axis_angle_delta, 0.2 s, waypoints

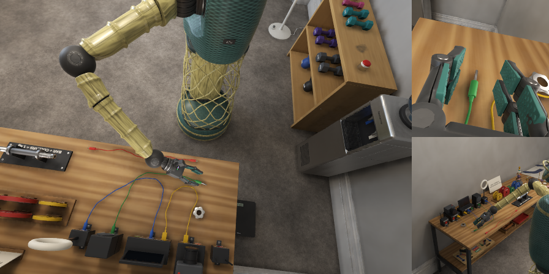R 798 -180 76, 36 83 -42, 92 -40 0, 50. Base. Camera 964 -250 1055, -36 13 -92, 8 99 11

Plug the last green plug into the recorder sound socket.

position: 0.5 0.7 -2.7; gripper: 2.6
base: 0.0 0.0 0.0
